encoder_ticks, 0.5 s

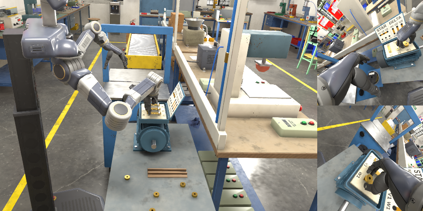R joints 51 64 -80 93 85 -70 -44, 478 -129 994, 6 -3 -100, 20 98 -2, 31, tips 15 24 125, 24 70 126, 6 70 125, -10 41 63, -22 40 57. L joints -89 81 51 130 -85 -96 -36, 351 88 1182, 0 0 -100, -100 0 0, 96, tips 15 12 123, 21 -106 124, 4 -106 125, -13 -107 122, -28 -104 102. Torso joints 660. Base. Camera 10 -1350 1631, 36 83 -42, 93 -37 5
2627,2771,1132,3110,3013,1248,1552,31,15,24,125,24,70,126,6,70,125,-10,41,63,-22,40,57,1041,2973,2628,3527,1080,953,1644,96,15,12,123,21,-106,124,4,-106,125,-13,-107,122,-28,-104,102,660,0,0,2048

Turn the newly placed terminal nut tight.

2343,2883,1157,2722,3234,862,810,20,15,30,125,24,64,125,6,65,125,-10,40,66,-21,39,59,1039,2974,2626,3528,1078,952,1643,96,15,12,123,21,-106,124,4,-106,125,-13,-107,122,-28,-104,102,660,0,0,2048
